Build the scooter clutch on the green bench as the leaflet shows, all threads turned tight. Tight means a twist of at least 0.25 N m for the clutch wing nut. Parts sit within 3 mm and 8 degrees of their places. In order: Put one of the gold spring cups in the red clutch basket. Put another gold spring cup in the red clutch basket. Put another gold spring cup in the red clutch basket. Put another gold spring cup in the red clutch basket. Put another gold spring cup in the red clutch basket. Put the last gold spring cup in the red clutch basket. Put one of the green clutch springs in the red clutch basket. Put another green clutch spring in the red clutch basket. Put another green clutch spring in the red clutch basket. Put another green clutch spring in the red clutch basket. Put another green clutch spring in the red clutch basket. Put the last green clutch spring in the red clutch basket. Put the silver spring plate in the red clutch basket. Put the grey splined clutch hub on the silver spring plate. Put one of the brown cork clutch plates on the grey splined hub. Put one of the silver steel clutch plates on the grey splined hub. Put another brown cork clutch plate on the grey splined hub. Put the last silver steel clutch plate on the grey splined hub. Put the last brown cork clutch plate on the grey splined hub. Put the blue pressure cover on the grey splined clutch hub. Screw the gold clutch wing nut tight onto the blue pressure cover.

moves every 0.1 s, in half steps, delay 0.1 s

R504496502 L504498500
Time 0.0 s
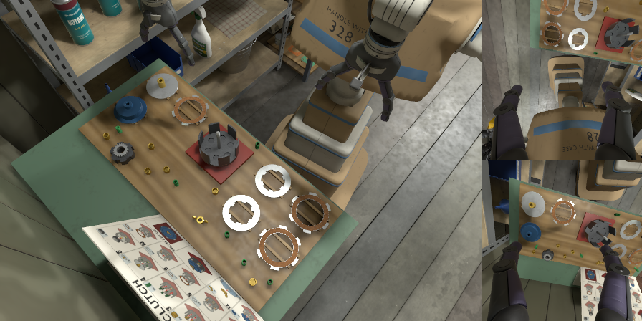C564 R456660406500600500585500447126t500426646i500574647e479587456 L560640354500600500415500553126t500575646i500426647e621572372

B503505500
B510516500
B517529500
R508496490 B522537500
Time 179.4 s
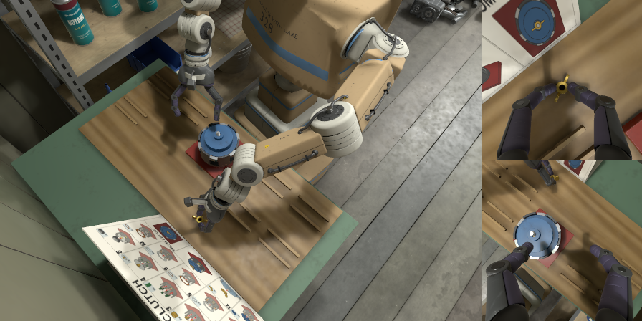C564 R471695382494590458401500516093t500445646i500555647e459620462 L476735317460591492482500598017t500517646i500484647e553647341

R422486546514538498500 Lt500495498i500508497
R422490546514538496500 Lt500491496i500514494
R422498548514536494500 Lt500492497i500511495
R424504546512534494500 L502492504t500495499i500506498
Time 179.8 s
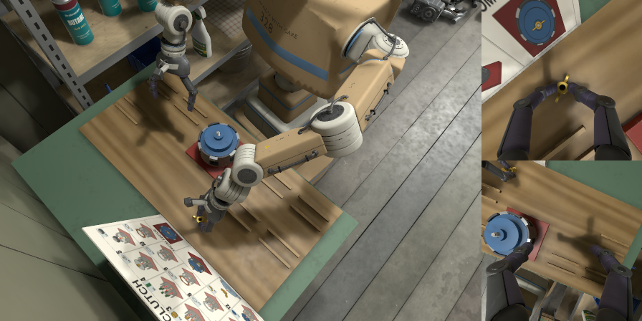C564 R454693392487594469409501542093t500445646i500555647e457618467 L476735317460591492482500598015t500517646i500486646e553647341

R436508538510530496500 L502468508
R454510528508522498500 L504440514
R476506518504512500500 L510414528
R492500510502506500500 L514402544
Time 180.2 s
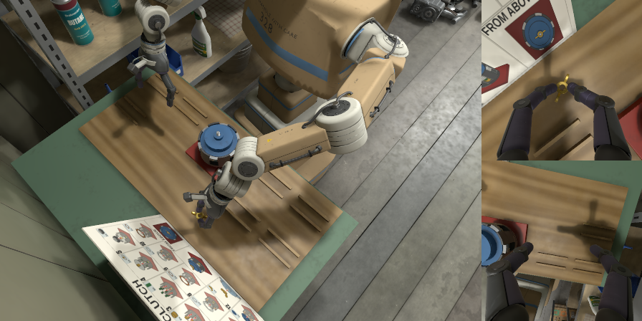C564 R441695399485597479419500558093t500445646i500555647e454620468 L477727319460591492482501598015t500517646i500485647e555643341

R500498504500502500500 L516406566t500494498i500508497
L520418584t500493497i500510496
L522432594t500492496i500511495
L522438600t500491496i500513494
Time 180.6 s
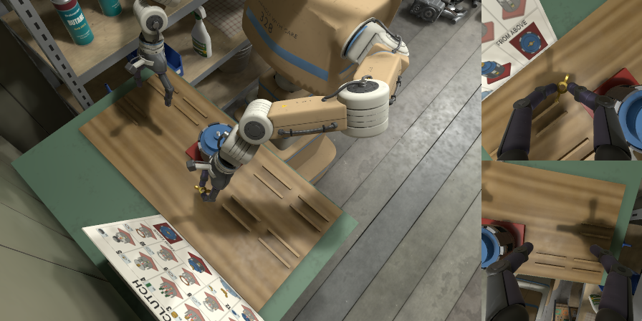C564 R441696399485597479420500560093t500445646i500555647e454620468 L480709333460591492482501598015t500516646i500485646e561629343

L522448602t500491496i500514494
L524458604t500490496i500515494
L526472610
L526488612
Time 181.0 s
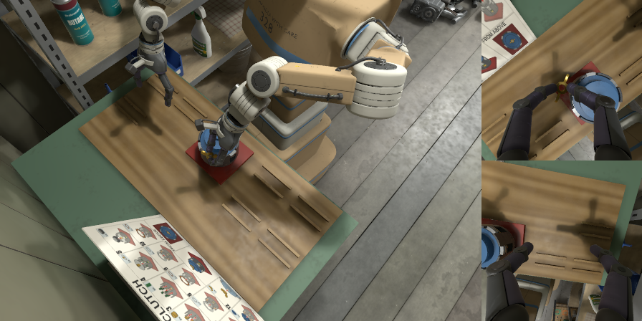C564 R441696399485597479420500560093t500445646i500555647e454620468 L485699354460591492482501598014t500516645i500485646e564620347

L520502592
L516508568t500492497i500512495e480490520
L510506540t500493497i500511496
L506502518t500496499i500506498
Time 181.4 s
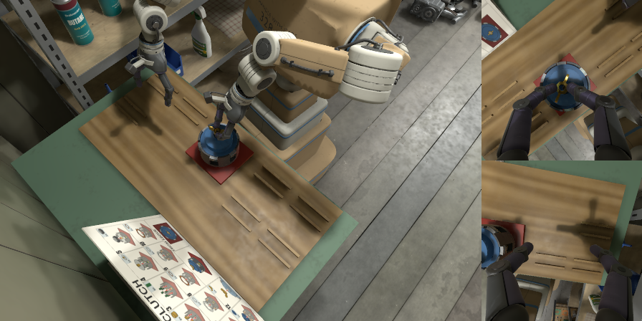C564 R441696399485597479420500560093t500445646i500555647e454620468 L488699372460591492482501598014t500516645i500485646e561616352

hold
hold
Li500506498
hold
hold
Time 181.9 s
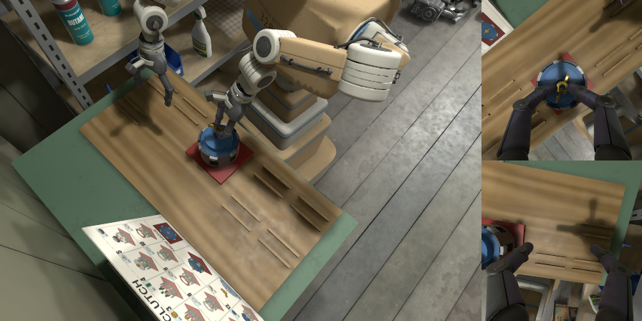C564 R441696399485597479420500560093t500445646i500555647e454620468 L489700373460591492482500598015t500517646i500485646e560616352

hold
L502498500
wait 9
L500498498
L500500498
L502504500
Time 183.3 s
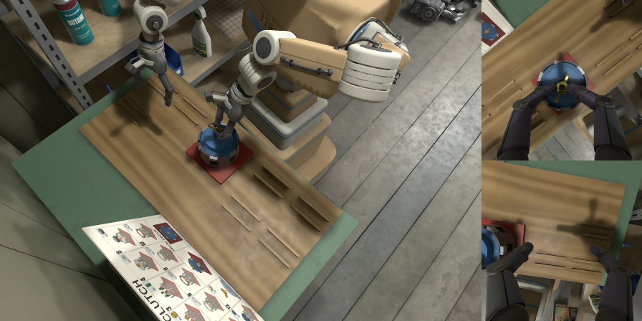C564 R441696399485597479420500560093t500445646i500555647e454620468 L488700372460591492482500598015t500517646i500485646e560616352

L502508502
L502510502
L502508502
L502508502
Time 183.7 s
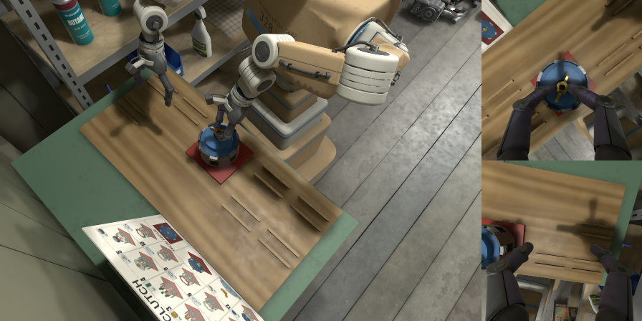C564 R441696399485597479420500560093t500445646i500555647e454620468 L489702372460591492482500598015t500517646i500485646e560617351

hold
hold
L502498502t500493497i500508497
hold
hold
Li500509497
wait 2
L508494496t500496499i500505499
L516490490t500499500i500501500
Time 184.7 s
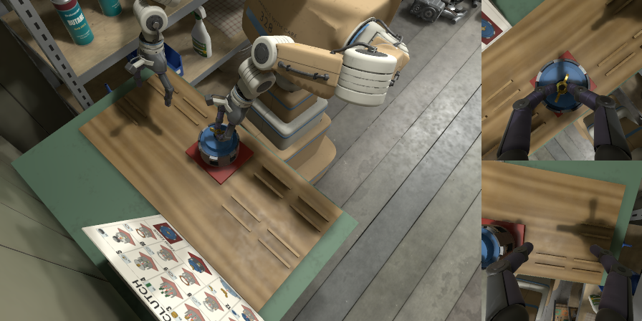C564 R441696399485597479420500560093t500445646i500555647e454620468 L488703372460591492482500598015t500516645i500485646e559618351

L532488478t500501500i500498500
L544488464t500501499i500494500
L534492454t500504498i500490500
L512496454t500515499i500483500
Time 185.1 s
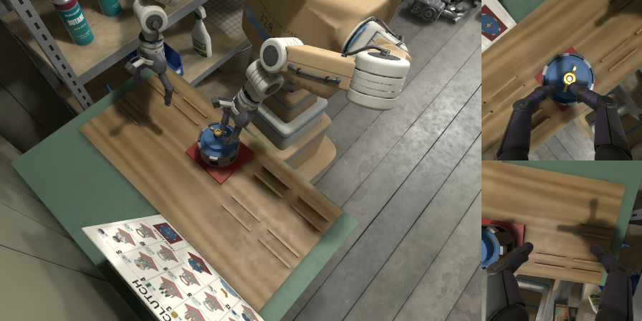C564 R441696399485597479420500560093t500445646i500555647e454620468 L494701368460591492482500598020t500521646i500484646e566617348

L490498460t500515499
L474498468t500512499
L462496484i500496500
L456496500
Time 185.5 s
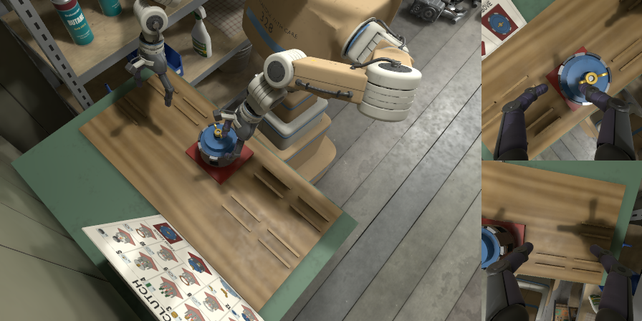C564 R441696399485597479420500560093t500445646i500555647e454620468 L493702359461592493482500598052t500537645i500469646e568620345

L458496520t500500501
L466496534t500500501
L484496546t500501501
L500498550t500502501
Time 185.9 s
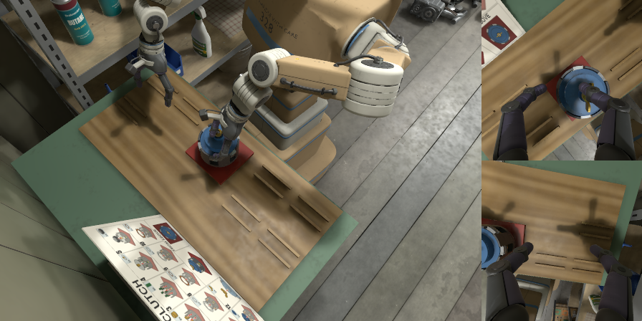C564 R441696399485597479420500560093t500445646i500555647e454620468 L485701361461592492482500598052t500536645i500467646e561620348

L518498546
L534498534t500502501
L544498516e524492492
L544500498e532494486
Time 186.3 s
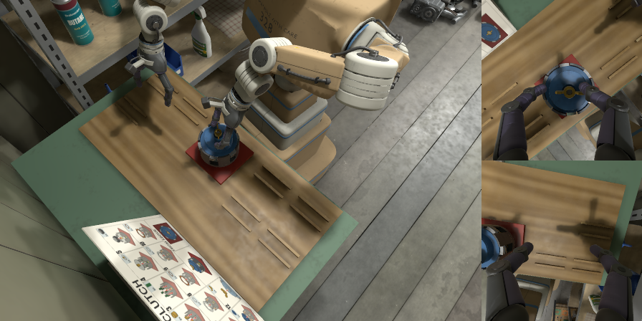C564 R441696399485597479420500560093t500445646i500555647e454620468 L488701369460591492482501598053t500537646i500467646e560619350

L538500480t500498500
L526498466
L510498458t500496499
L494498460t500495499
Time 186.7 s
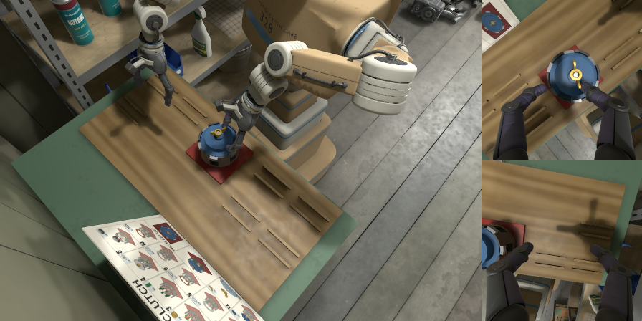C564 R441696399485597479420500560093t500445646i500555647e454620468 L495702366460591492482500598054t500538647i500467646e568618346

L476498468t500494499
L464496478t500494499
L458496496t500494499
L458498516t500496500
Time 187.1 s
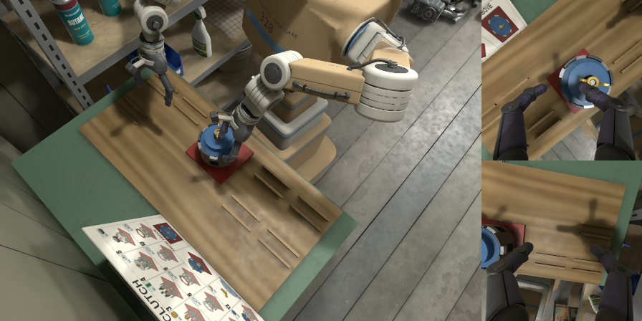C564 R441696399485597479420500560093t500445646i500555647e454620468 L491702358461592493482500598051t500535646i500467646e567620345

L468498532
L482496544t500502501
L500496546t500504501
L516498544t500507501
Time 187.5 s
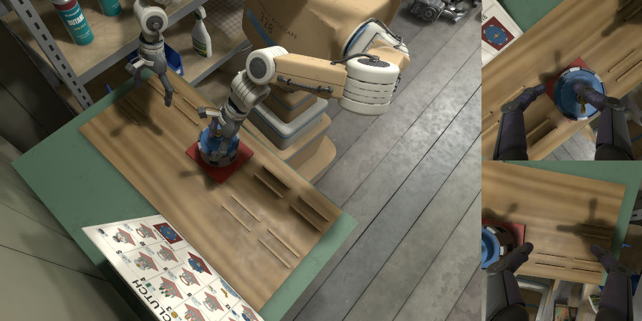C564 R441696399485597479420500560093t500445646i500555647e454620468 L485702363461592492482500598043t500528645i500467646e560620349

L532500534t500508501
L542500520t500508501
L546498500t500505501
L540498482500500498500e534496482
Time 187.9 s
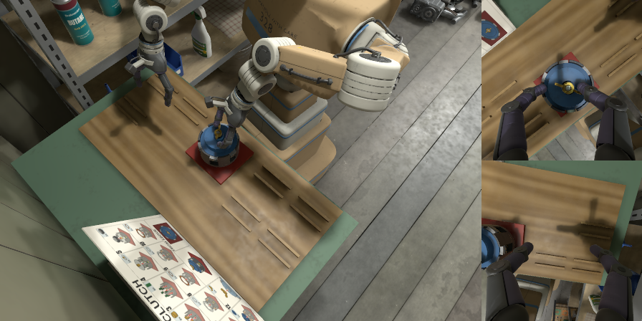C564 R441696399485597479420500560093t500445646i500555647e454620468 L490702370460591492482500598051t500535646i500467646e561619349

L526498466502500488500
L510498458504500478500t500498499
L490498458506500472500t500496499
L474498464504500470500t500495499
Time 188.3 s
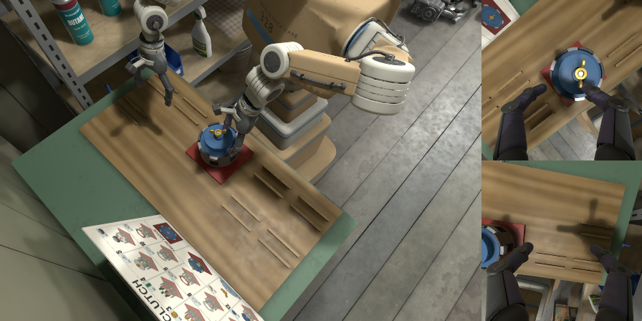C564 R441696399485597479420500560093t500445646i500555647e454620468 L495702364467594494482500598056t500540647i500467646e566618347

L462496478504500472500t500494499
L454496494504500474500t500494499
L454498514504498474500t500495500
L462498532504496474500
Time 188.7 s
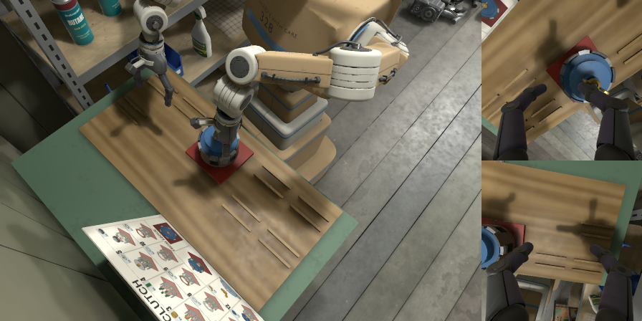C564 R441696399485597479420500560093t500445646i500555647e454620468 L489702358488599498482500598050t500534645i500467646e552619356

L480496546502484484500
L502496550500472496500t500503500
L526500546498466500500t500505501
L542500536500464500500t500506501
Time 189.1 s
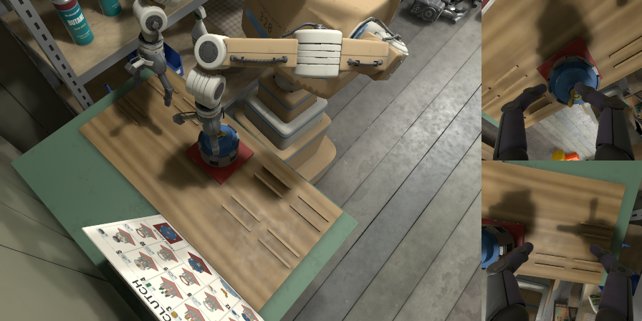C564 R440696399485597479420500560093t500445646i500555647e454620468 L484702365500600500472500596045t500529645i500467646e540621367

L552498522500462500500t500506501e534488468
L554498506500464500500e538486468
L550498490500464500500t500502500e536488470
L540500476500464500500e530492476
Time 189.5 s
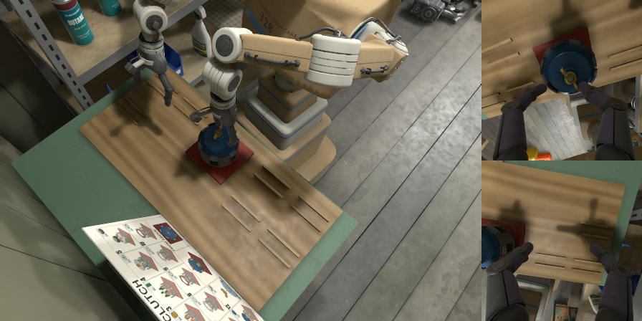C564 R441696399485597479420500560093t500445646i500555647e454620468 L494702370500600500447500585053t500537646i500467646e547619361

L524498466500464500500t500498500
L506498464500464498500t500496500
L488498470500464498500t500494499
L472498482500464500500t500494499
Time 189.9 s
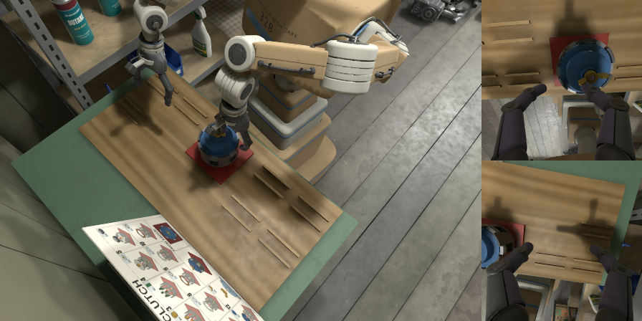C564 R441696399485597479420500560093t500445646i500555647e454620468 L499702364500600500427500568055t500539647i500467646e552618357

L464498500500462502500
L464500520500464500500e464508532
L470498538498464500500e468502536
L482498548498464502500t500503501e476502528
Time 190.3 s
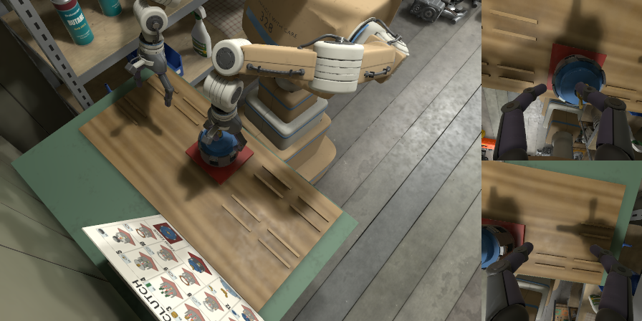C564 R441696399485597479420500560093t500445646i500555647e454620468 L492702363501600501411500546046t500530645i500467646e546620360

L500498554500464502500t500505501
L518498552500464500500t500505501
L532498544500464500500t500504501e510490496
L542498530500464500500e520488486
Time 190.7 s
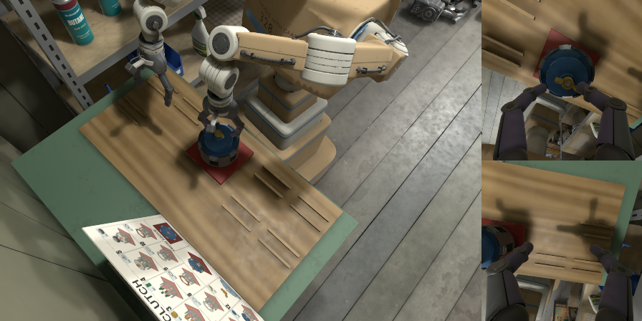C564 R441696399485597479420500560093t500445646i500555647e454620468 L491702373500600500402500521050t500534646i500467646e544620363

L546498514500464500500e526490480
L542500496502464500500e528492478
L528498480502464500500t500496499
L516496472500466498500t500495499
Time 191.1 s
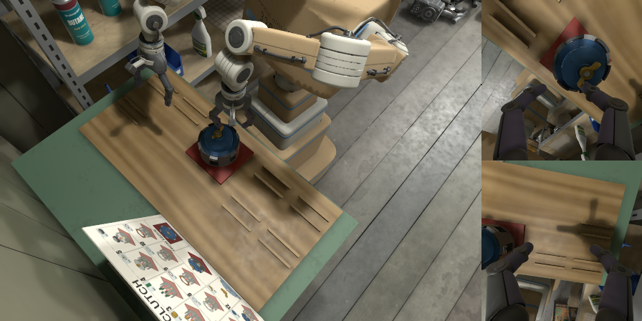C564 R441696399485597479420500560093t500445646i500555647e454620468 L499703377499600499400499495055t500539647i500467646e550617360

L508484480500478498500t500495499
L500470492t500494499i500505500
L476472494t500495500
L452482496t500490500i500510500
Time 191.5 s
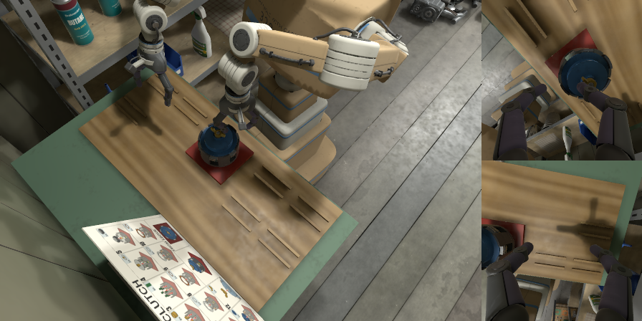C564 R441696399485597479420500560093t500445646i500555647e454620468 L501700373500600500402500479048t500532646i500468646e552616358

L442492496t500498500i500503500
L444496496t500494499i500509498
L464496498t500499500i500501500
Lt500495499i500506499
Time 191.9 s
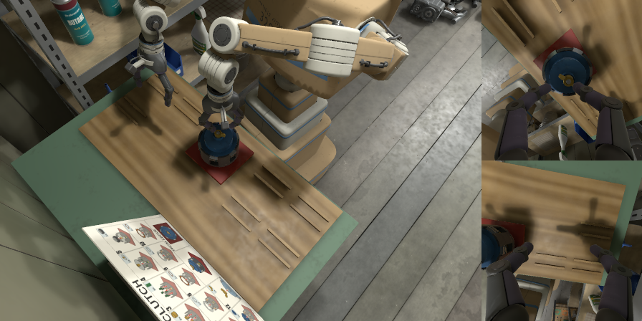C564 R441696399485597479420500560093t500445646i500555647e454620468 L490698372501600500402501479034t500526646i500476646e544617367

L502498500t500498501i500500501
Lt500498500i500504500
L502500502t500501501i500499501
L500510502500508500500t500497499i500505499
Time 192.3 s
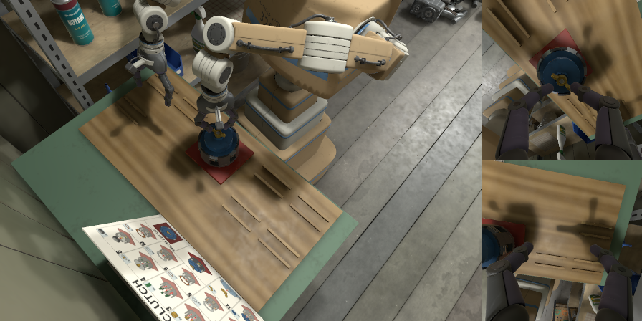C564 R441696399485597479420500560093t500445646i500555647e454620468 L488697372500600500402500479027t500522646i500479646e543617368

L500522502500516500500t500500501i500499500
L500524500
L502518500500510502500t500501501i500497501
L502508502500540502500
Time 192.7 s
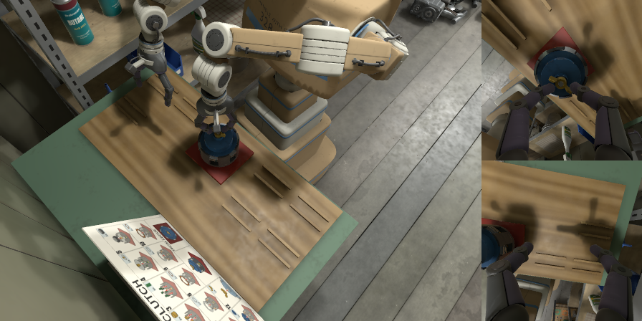C564 R441696399485597479420500560093t500445646i500555647e454620468 L487701372501600500401501486025t500522646i500480646e542619367

L502502502500574500500
L502498502498588500500
L502496500498586500500
L502498498500584500500t500500499
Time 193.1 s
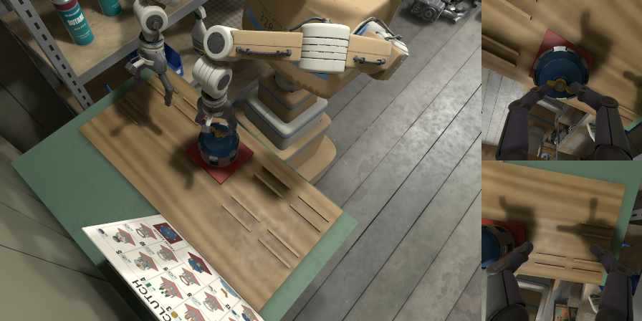C564 R441696399485597479420500560093t500445646i500555647e454620468 L487703372500600500404500529028t500522647i500478647e542618368

L502498498500578500500
L502498498500568500500i500501500
L502496498500560500500
L500496498500552500500
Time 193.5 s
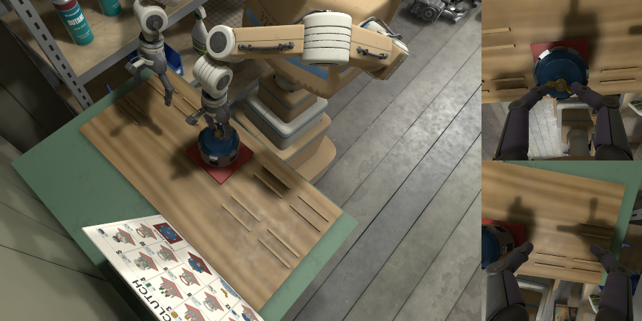C564 R441696399485597479420500560093t500445646i500555647e454620468 L487703372501600500435501576028t500523646i500479647e543615371

L500496498500548502500t500498500
L500496498500544502500
L498496498500542502500
L498498500500532500500t500497499i500499500
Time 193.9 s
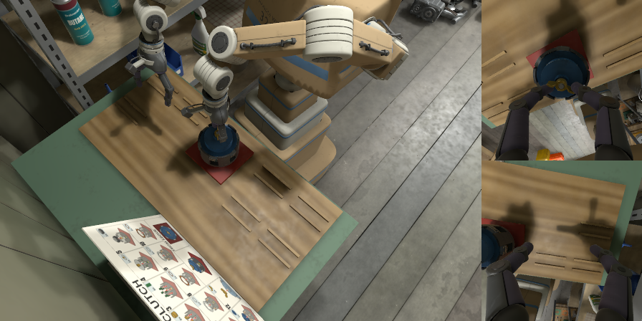C564 R441696399485597479420500560093t500445646i500555647e454620468 L488703372500600500465500594028t500524646i500479647e544614372

L498498500500522500500
L498496500500516502500e496506496
L498496498500514502500t500497499
L498496498500514502500t500496499
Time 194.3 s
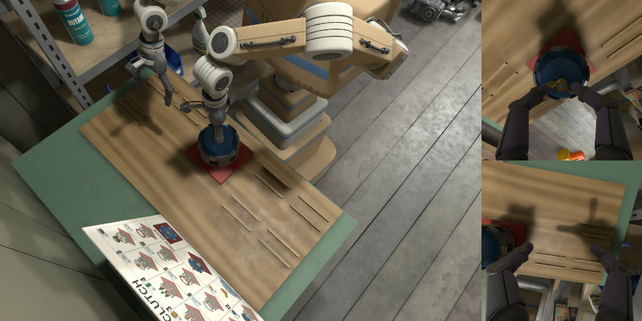C564 R441696399485597479420500560093t500445646i500555647e454620468 L488703372501600500482500598028t500523646i500479646e543613372

L498496498498516502500e494508498
L498496498498516502500
L498496500500516500500i500499500
L498496500500516500500t500495499
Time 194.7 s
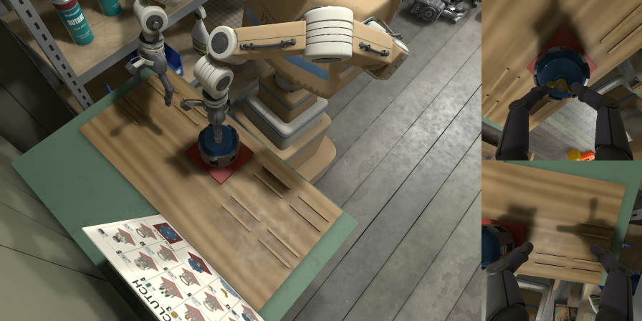C564 R441696399485597479420500560093t500445646i500555647e454620468 L488703372500600500492500600028t500523646i500479646e543614371

L498496498500516502500
L498496498498516502500
L498496498498516502500t500495499i500499501
L498496500500514500500
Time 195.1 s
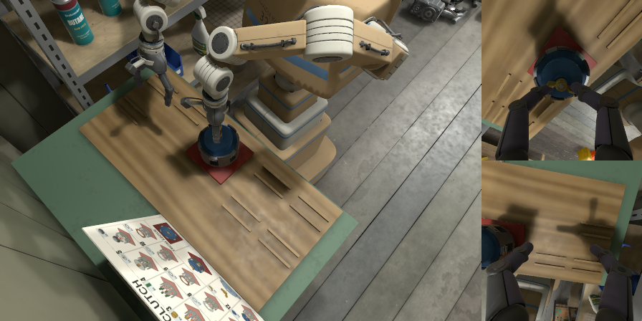C564 R441696399485597479420500560093t500445646i500555647e454620468 L488703372500600500503500600028t500523646i500479646e543614372

L498496498500516500500
L498498498500516502500t500494498
L498498500500516502500i500498500
L498496500500516502500
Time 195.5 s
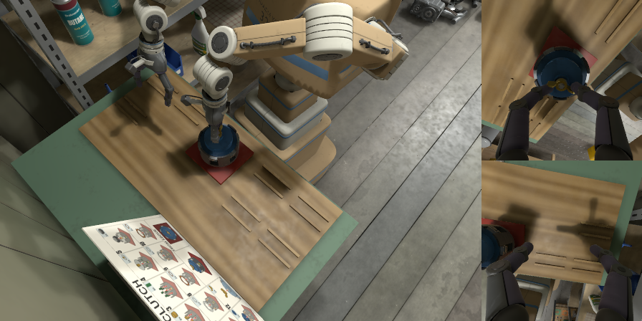C564 R441696399485597479420500560093t500445646i500555647e454620468 L488703372501600500513500599028t500523647i500479647e544613372

L498496498498516502500
L498496498498516502500
L502498502500498500500t500494498
hold
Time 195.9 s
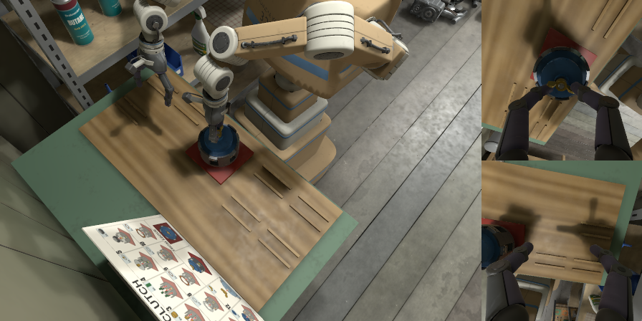C564 R441696399485597479420500560093t500445646i500555647e454620468 L488703372500600500523500597028t500523646i500479646e544613373

hold
Lt500495499
hold
hold
L500496498500508500500t500496499i500501500
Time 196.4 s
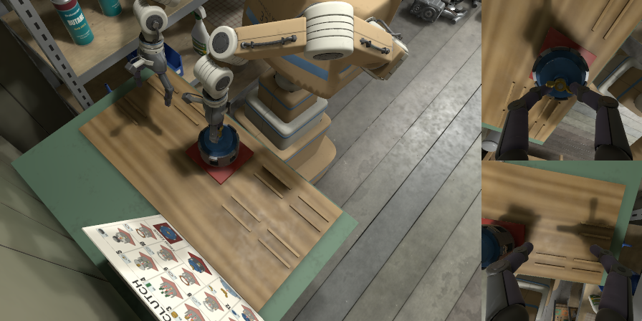C564 R441696399485597479420500560093t500445646i500555647e454620468 L488703373501600500520500598027t500521646i500477647e544613373

L500496498500514500500
L502496500500512502500t500496499
L502498500
Li500502500
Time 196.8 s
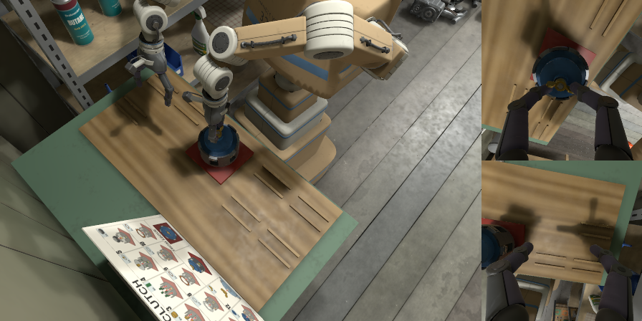C564 R441696399485597479420500560093t500445646i500555647e454620468 L488703373501600500526500597028t500521646i500477647e544613373

Lt500496499
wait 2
L500494500500488500500t500506499i500493500
L502488500500476500500t500508499i500491500
L502474500500482500500t500509499i500490500
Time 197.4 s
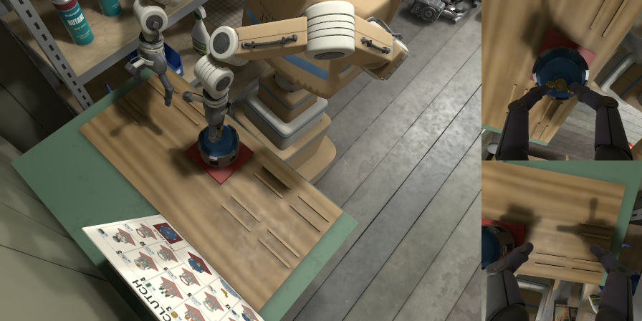C564 R441696399485597479420500560093t500445646i500555647e454620468 L488703372500600500522500597029t500522646i500477647e544613373

L508458500498494500500t500506500
L520444498498500502500t500514501i500487500
L536440492t500513501
L558436482
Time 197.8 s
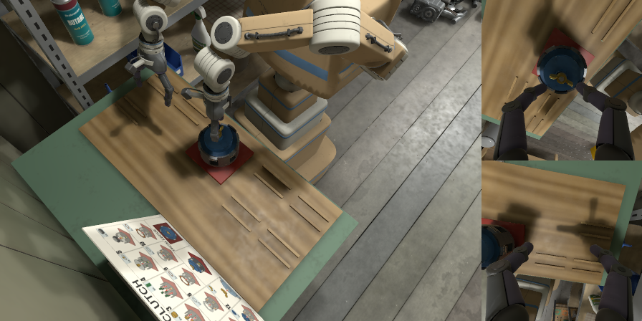C564 R441696399485597479420500560093t500445646i500555647e454620468 L489695372500600500515500599052t500534646i500466647e547609374

L570440476
L564450480
L548464486
L524480494
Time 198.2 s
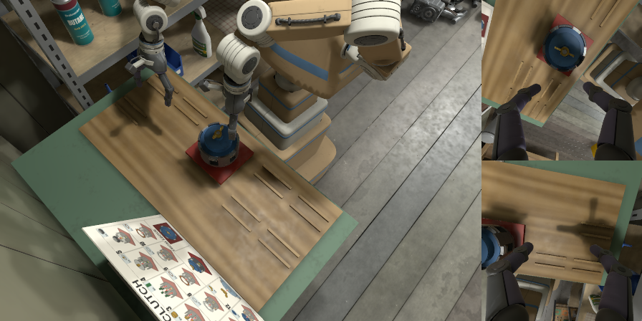C564 R441696399485597479420500560093t500445646i500555647e454620468 L501683368499600500515501599070t500543646i500457647e561600371

L508492498
hold
L502498502
hold
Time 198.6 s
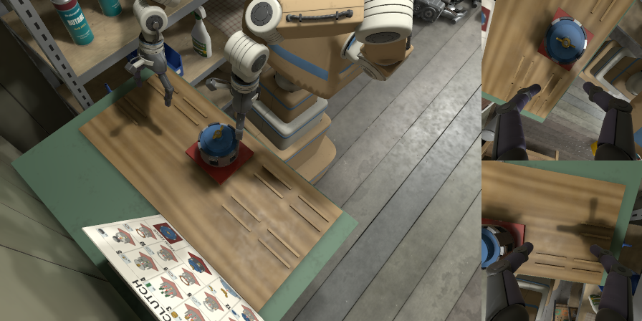C564 R441696399485597479420500560093t500445646i500555647e454620468 L504681366499600500515500599070t500543646i500457647e564599371

hold
hold
hold
hold
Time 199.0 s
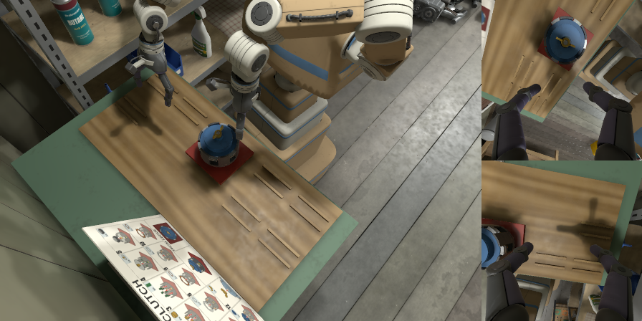C564 R441696399485597479420500560093t500445646i500555647e454620468 L505681366499600500515500599070t500543646i500457647e564599371

hold
hold
hold
hold
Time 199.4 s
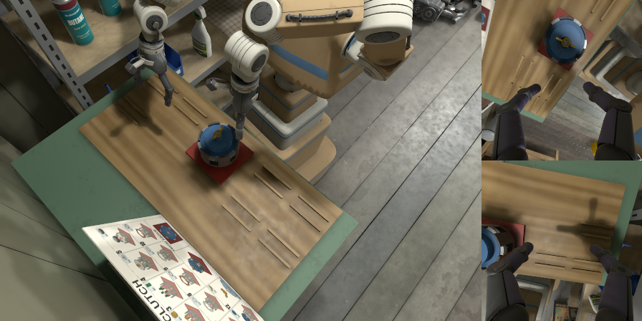C564 R441696399485597479420500560093t500445646i500555647e454620468 L504681366499600500515500599070t500543646i500457647e564599371

done
